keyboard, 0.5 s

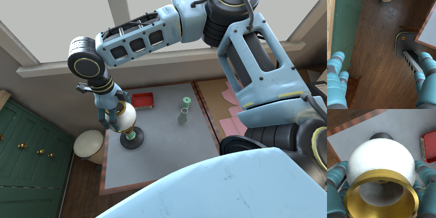R -163 383 240, 0 100 0, 18 0 98, 96, tips 19 -57 131, 19 56 131, -19 56 131, -19 -57 131. L -518 165 -70, 0 100 0, 88 0 47, 112, tips 19 66 131, 19 -66 131, -19 -66 131, -19 66 131. Base. Head -28 56. Camera 626, 0 83 56, 100 0 0

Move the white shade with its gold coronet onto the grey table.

R> r32 x16 thumb 0 3 0 index 0 -3 0 middle 0 -3 0 ring 0 3 0
